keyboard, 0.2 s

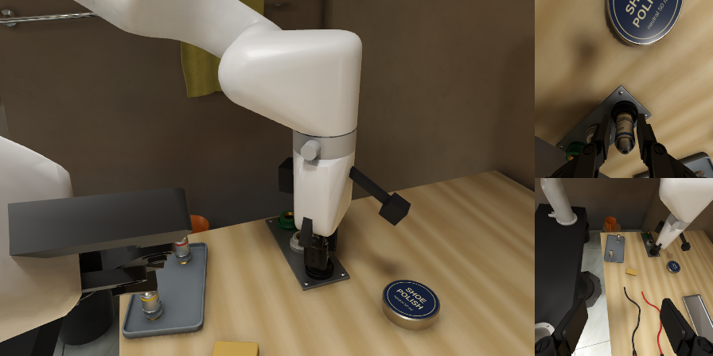R -108 120 132, 1 69 73, 98 -15 13, 89. L 62 356 450, 0 100 0, -45 0 -89, 35. Camera 409, -2 48 88, 100 4 0

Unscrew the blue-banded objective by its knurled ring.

L> f1 s1 e24
